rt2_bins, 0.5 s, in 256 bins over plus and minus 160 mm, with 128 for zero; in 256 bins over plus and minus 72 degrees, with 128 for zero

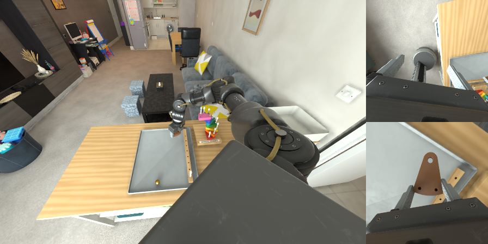R 544 -419 81, 18 0 -98, 3 -100 0, 67. L 451 300 429, 0 0 -100, 44 -90 0, 110. Base. Head -45 45. Camera 108 -57 755, 50 -50 -71, -71 -71 0

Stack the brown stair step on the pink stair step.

0 109 106 185 128 128 225 136 128 128 128 128 128 128 0 128 128 128 128 128
